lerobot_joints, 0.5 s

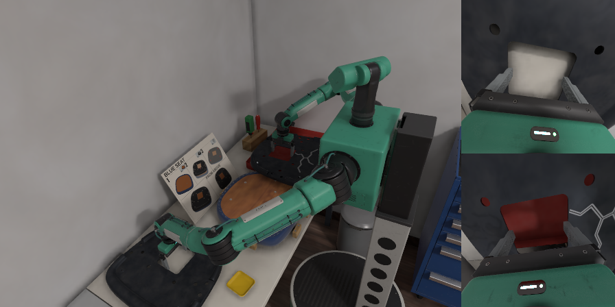R joints 87 61 -109 115 78 -71 -33, 501 -309 857, 3 -1 -100, -100 -1 -3, 105. L joints 70 55 -93 69 86 -67 14, 640 494 761, 0 0 -100, 3 100 0, 105. Torso joints 642. Base. Camera -120 1047 1877, 49 -67 -56, -84 -53 -10
{"right_j1.pos": 87.4, "right_j2.pos": 60.7, "right_j3.pos": -108.6, "right_j4.pos": 115.5, "right_j5.pos": 77.7, "right_j6.pos": -71.2, "right_j7.pos": -33.5, "right_grip.pos": 96, "left_j1.pos": 69.6, "left_j2.pos": 54.7, "left_j3.pos": -93.0, "left_j4.pos": 68.9, "left_j5.pos": 85.8, "left_j6.pos": -67.3, "left_j7.pos": 13.6, "left_grip.pos": 96, "t1.pos": 641.6, "forward.pos": 0.0, "left.pos": 0.0, "turn_left.pos": 0.0}

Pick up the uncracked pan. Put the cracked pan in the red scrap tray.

{"right_j1.pos": 88.0, "right_j2.pos": 73.0, "right_j3.pos": -108.8, "right_j4.pos": 109.3, "right_j5.pos": 81.3, "right_j6.pos": -70.7, "right_j7.pos": -52.2, "right_grip.pos": 100, "left_j1.pos": 69.6, "left_j2.pos": 54.7, "left_j3.pos": -93.0, "left_j4.pos": 68.9, "left_j5.pos": 85.7, "left_j6.pos": -67.3, "left_j7.pos": 13.7, "left_grip.pos": 100, "t1.pos": 642.9, "forward.pos": 0.1, "left.pos": -0.1, "turn_left.pos": 0.0}
